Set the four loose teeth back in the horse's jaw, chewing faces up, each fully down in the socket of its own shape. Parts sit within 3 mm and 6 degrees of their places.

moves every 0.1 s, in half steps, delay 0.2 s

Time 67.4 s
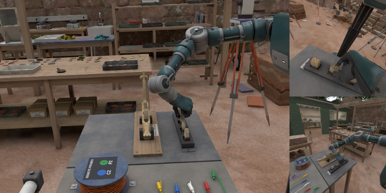C520 R538623511501594533600498502005t515531624i516559625m507544568r491540559l479540554e559545546

R502474499m500500497l500501498
R501458497501498502500m500500497r499501499
R499450496502494499500
R495452489502478499500
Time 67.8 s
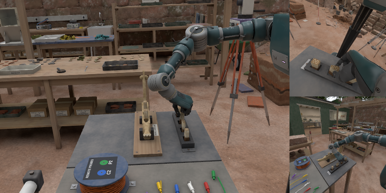C520 R538618511500594533600499503006t515531624i516559625m507544564r490541557l479541552e559542547

R490462481500458500500t502511497m500501499r500501499l500501499
R484468472500440500500
R480472470502430499500
R479474468502426499500
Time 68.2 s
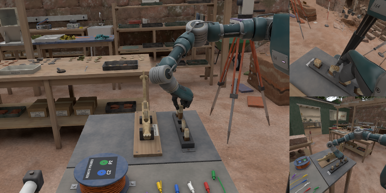C520 R535610508492594532596498529006t516531624i516559625m507545563r490542556l478542551e559536542

R480478470500424500500e500484467
R478480471500424500500e501498487
R478480471500424500500e500498493
R478480471500426500500e502484499
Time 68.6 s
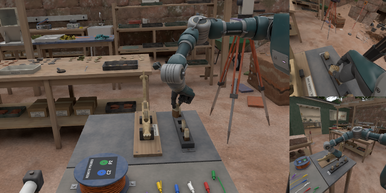C520 R530605501477594524567497574006t516531624i516559625m507545562r490542556l478542551e559533535

R477480472500426500500
R477484472500426500500
R477482472501424502500
R475482473501424502500
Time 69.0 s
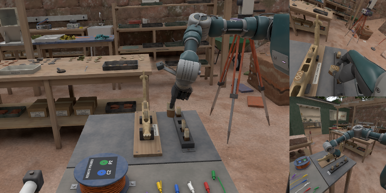C520 R525602495468594509519497598006t516531624i516559625m507545562r490542556l478542551e559528536

R475482476500426500500
R473484477498426501500
R472484475498424501500
R472484475499424503500
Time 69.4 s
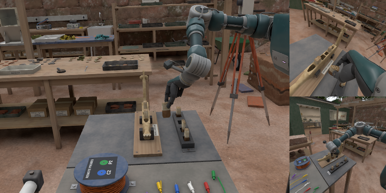C520 R519598489468594491466497594006t516531624i516559625m507545562r490542556l478542551e560520541

R471486478499426503500e507494558
R468488480498426501500e507510569
R465490483498426501500e511512574
R461492488499426503500e512508566
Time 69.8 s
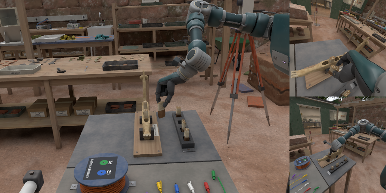C520 R513596483476594475422497563006t516531624i516559625m507545562r490542556l478542551e562518553

R457496493498428504500e513506556
R455502496497436502500
R454504499497448499500
R461502499498468501500
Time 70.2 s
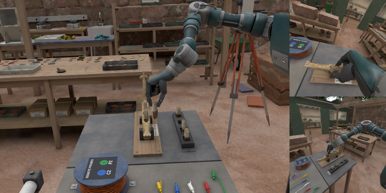C520 R504595481490594466401496516006t516531624i516559625m507545562r490542556l478542551e564519564

R471502500498486501500
R487500499498496501500
hold
hold
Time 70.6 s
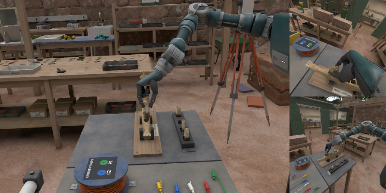C520 R498596481496593464400496501006t516531624i516559625m507545562r490542556l478542551e564520565

hold
hold
R502500499501500502500
R501500502502498503500
R501502502503498505500
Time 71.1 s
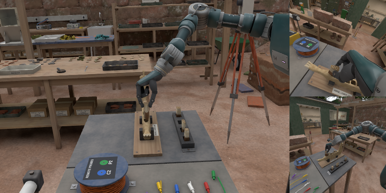C520 R498596482495593464400495501006t516531624i516559625m507545562r490542556l478542551e564520565

R501506502
R501510502501500504500
R501510502
R502510499
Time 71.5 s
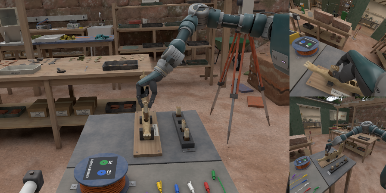C520 R497597482493594465400492500006t516531624i516559625m507545562r490542556l478542551e564521565

R503510498
R502510496
R503510498
R503510498
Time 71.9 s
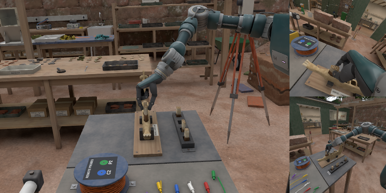C520 R497599483492593465400492500006t516531624i516559625m507545562r490542556l478542551e564523566

R502510499
R502510499
R503510498
R503510498
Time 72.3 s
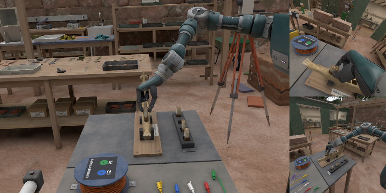C520 R497602483492593465400492500006t516531624i516559625m507545562r490542556l478542551e563525565

R501510497
R501510497
R502510499
R503510498
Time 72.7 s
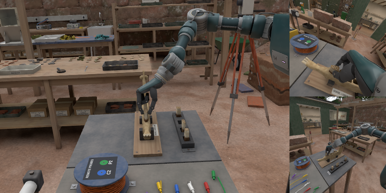C520 R497604482492593465400492500006t516531624i516559625m507545562r490542556l478542551e563527565

R503510498
R503510498
R503510498
R502508499
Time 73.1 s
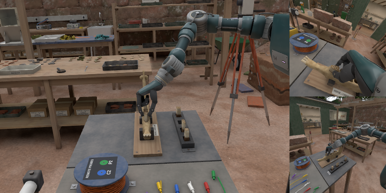C520 R497606483492593465400492500006t516531624i516559625m507545562r490542556l478542551e563529565

R502506499
R502506499502500499500
R501500497500500500500
hold
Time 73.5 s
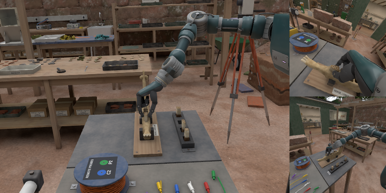C520 R497607483492593465400492500006t516531624i516559625m507545562r490542556l478542551e563529565

hold
hold
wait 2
R503500498t501507498i500494498r500501500
R503498498t500501500i500499500r500501500
